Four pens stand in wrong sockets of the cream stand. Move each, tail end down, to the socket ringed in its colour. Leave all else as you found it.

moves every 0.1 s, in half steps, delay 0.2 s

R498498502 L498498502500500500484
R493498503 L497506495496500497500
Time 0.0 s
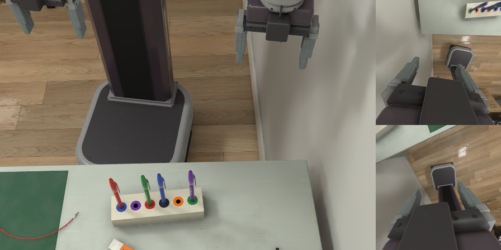C555 R431648407500600500401500517094e414530439 L530644381500600500401500517094e507534422

R487498504 L496520485492498497469
R477500507 L492538472487496494500
R467500507 L490556458481494491484
R456498510 L484570447475492488500
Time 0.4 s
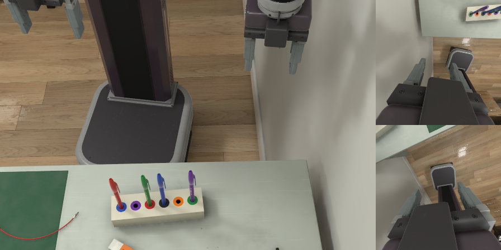C555 R429647407500600500401500517094e413530439 L529647379501600497401502516063e507535421

R450498509 L475578440469492489485
R454498509 L468576443467492491500
R460498508 L469566451467492493500
R466498509 L464562456466492495484
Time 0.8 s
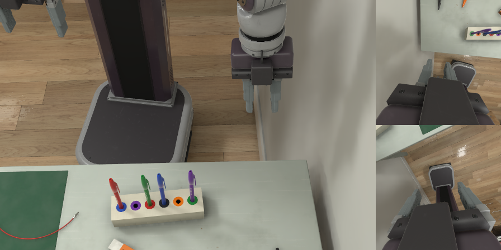C555 R421648409500600500401500517094e409528438 L525662367509598480401511509032e506545414

R473498506e492496499 L456560459464494497500e477566480
R481500505e490496497 L445558461462494500500
R489500504e494498497 L440552467459494504500
Re498500498 L437546474461496506500
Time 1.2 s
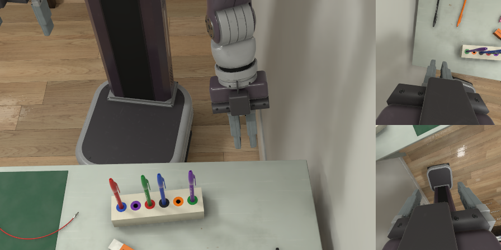C555 R415647410500600500401500517094e405527438 L518676358513590459401515501016e502558408

R498498502 L436540484460496508500
L438532493462498510500
L445522502468498511500
L455514505474500510500
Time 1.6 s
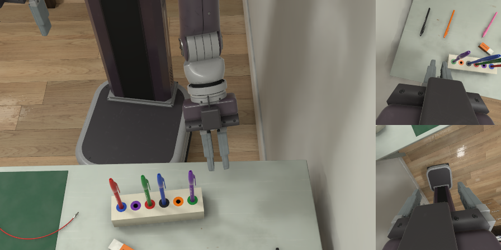C555 R414648410500600500401500517094e404527438 L505686353511576436401509493016e496572404

L467508507481500507500
L477504505487500506500
L487502504
hold
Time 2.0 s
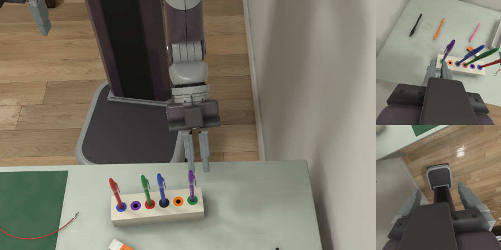C555 R414648410500600500401500517094e404527438 L497689353507566425400502492016e492582404

hold
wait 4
R497498504 L497496504
R497498506 L497494504
hold
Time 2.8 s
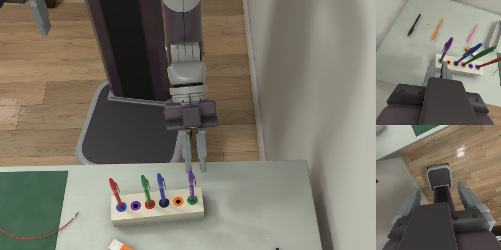C555 R414648410500600500401500517094e404527438 L496690353506565424400500492016e491583404

R497498504
hold
hold
L494504499
L489514492498500500500
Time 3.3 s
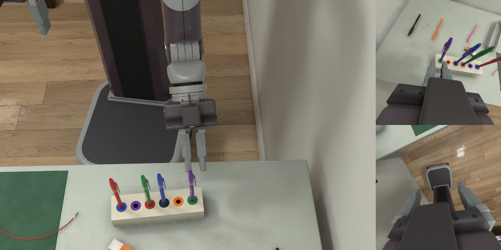C555 R413647410500600500401500517094e404527438 L496689354506565424400500492016e491583404

L486520486
L487522482
L491516476
L496506471
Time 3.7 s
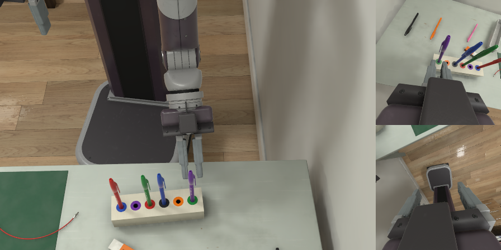C555 R413647410500600500401500517094e404527438 L494693351506564423400500492016e490586403

L501498470
L501498478
L500496488
hold
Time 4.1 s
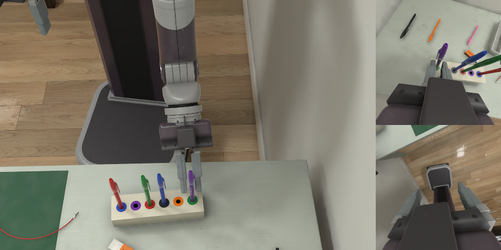C555 R413647410500600500401500517094e404527438 L493695345506564423400500492016e488589402

hold
L499498504500500500484
hold
hold
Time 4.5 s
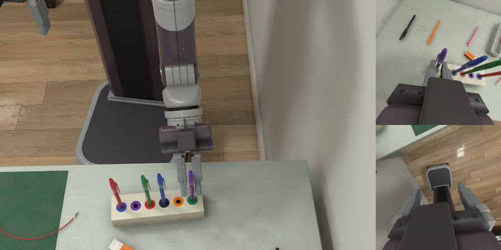C555 R413647410500600500401500517094e404527438 L493694344506564423400500492016e488589402

hold
hold
hold
hold
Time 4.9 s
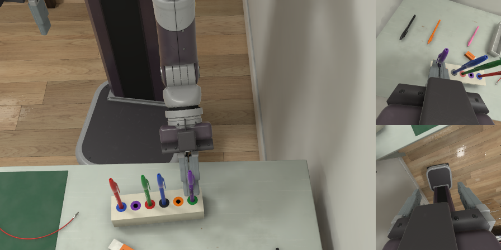C555 R413647410500600500401500517094e404527438 L494694344506564423400500492006e488589402

hold
L498490502
L498482502
L500470502
L500464502
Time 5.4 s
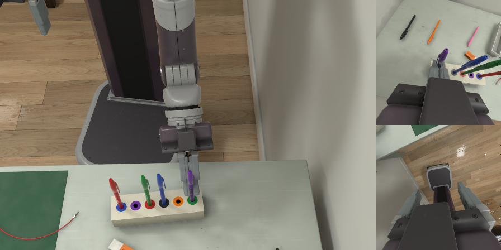C555 R414647410500600500401500517094e404527438 L494694344506564423400500492006e488589402

L498462502
L495466503
L488472512
L478480523
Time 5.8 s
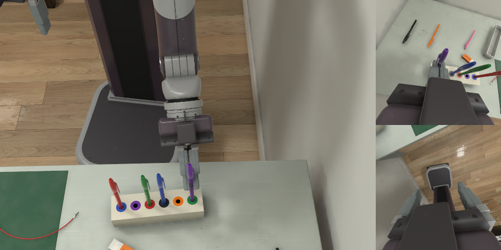C555 R413647410500600500401500517094e404527438 L494688344506564424400500492006e488582402

L463490531
L449494531
L430496522
L413498511
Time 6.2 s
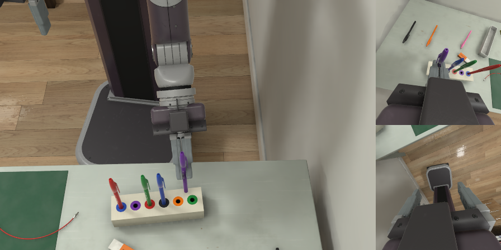C555 R414647410500600500401500517094e404527438 L489684348506564424400500492006e485578403

L406498496
L411498485
L442498471
L477500462
